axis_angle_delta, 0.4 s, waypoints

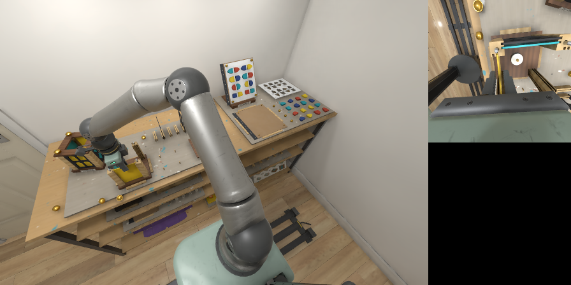R 496 299 142, 0 0 -100, 100 -2 0, 16. Base. Camera 2 116 726, 58 -29 -76, -44 -90 0

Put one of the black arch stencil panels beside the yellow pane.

position: 0.0 0.0 0.4
base: 0.0 0.0 0.0
